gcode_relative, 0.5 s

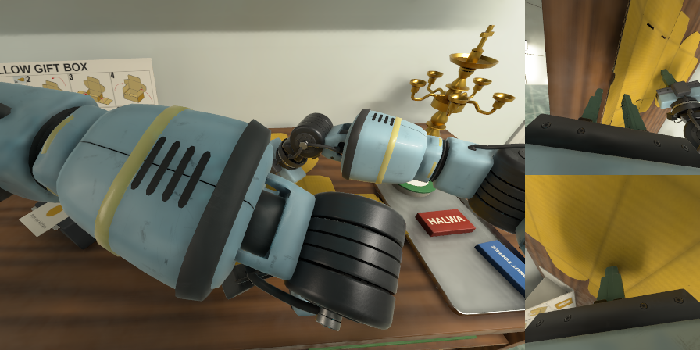R 653 -73 16, 31 44 -84, -72 -47 -51, 0. L 392 -89 98, 48 -4 -88, 87 -8 48, 35. Base. Head -8 41. Camera 217 -12 429, 74 -11 -66, -14 -99 0

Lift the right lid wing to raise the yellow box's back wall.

T2 G91 G1 X-8.3 Y0.7 Z12.9 A0.0 B0.3 C0.5 S34.6
